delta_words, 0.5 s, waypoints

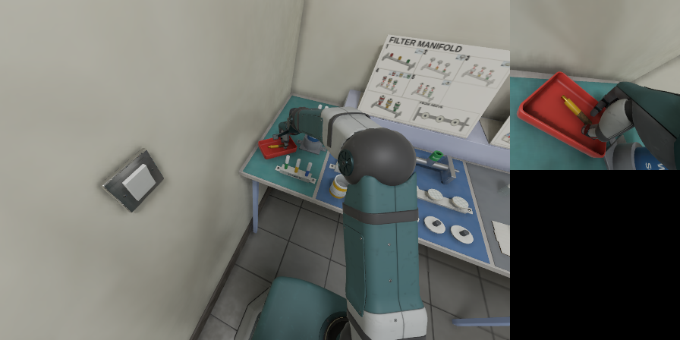R 127 588 627, 7 100 1, -19 0 98, 12, tips 16 28 125, 16 66 126, 6 44 71. Base. Camera 616, 0 78 63, 100 0 0

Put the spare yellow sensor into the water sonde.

R right 4 up 36 near 16 tipaway 3 ccw 5 tipright 4 close 4t500503499i500498500m500500502 B500500500
